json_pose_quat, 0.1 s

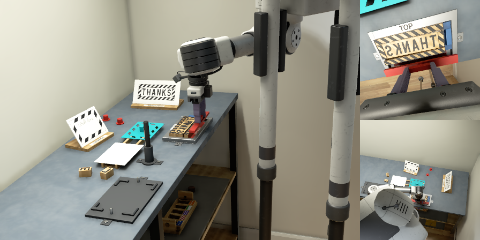R 457 171 57, -1 0 -100, 64 -77 -1, 49. Base. Camera -885 1020 681, 81 -46 -37, -52 -85 -6
{"arm": {"position": [0.457, 0.171, 0.057], "rotation": [0.002, -0.941, -0.339, 0.003], "gripper": 0.049}, "base": [0.000, 0.000, 0.000]}

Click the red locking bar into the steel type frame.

{"arm": {"position": [0.458, 0.170, 0.055], "rotation": [0.002, -0.941, -0.337, 0.003], "gripper": 0.037}}
